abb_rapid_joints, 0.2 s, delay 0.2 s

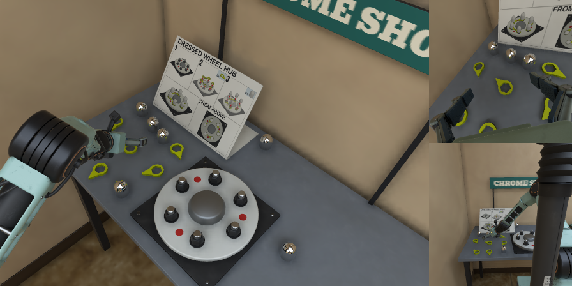R joints 0 48 37 109 28 -21 126, 603 351 87, 59 45 -67, 61 -79 0, 138. Torso joints 396. Base. Camera 236 -403 951, 50 45 -74, 71 -70 6
MoveAbsJ [-0.1,47.6,36.6,109.2,28.4,-20.6,126.2], vmax, fine, tool0;
g_MoveTo 138.0;
Set_torso [395.6];
Set_base [0.0,0.0,0.0];

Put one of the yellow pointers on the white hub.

MoveAbsJ [0.4,48.7,36.9,108.7,27.4,-20.6,126.0], vmax, fine, tool0;
g_MoveTo 98.0;
Set_base [0.1,0.0,0.0];
